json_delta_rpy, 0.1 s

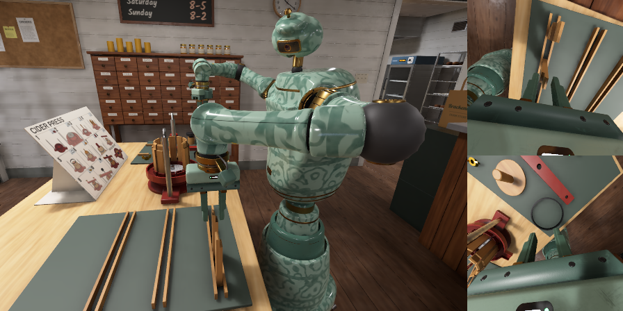R 420 -308 230, 0 1 -100, -59 -81 -1, 34. L 401 387 127, 0 0 -100, 100 5 0, 26. Base. Camera 417 831 442, -13 -93 -36, -99 13 2

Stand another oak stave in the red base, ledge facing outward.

{"left": {"grip": 0.00}}
